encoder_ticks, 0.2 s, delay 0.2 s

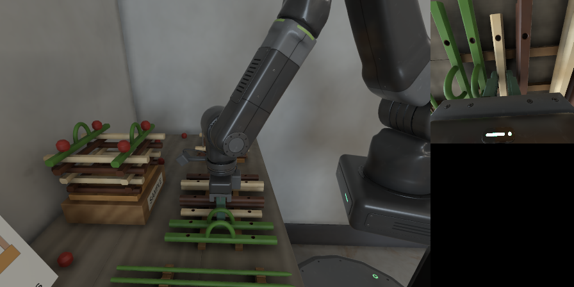R joints -33 50 98 0 31 17, 467 191 25, 0 0 -100, 29 -96 0, 17. Torso joints 428. Base. Camera 331 597 397, 31 -86 -40, -94 -34 -1
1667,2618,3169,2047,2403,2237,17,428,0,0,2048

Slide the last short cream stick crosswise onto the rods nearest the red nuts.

1668,2613,3170,2047,2408,2235,10,428,0,0,2048
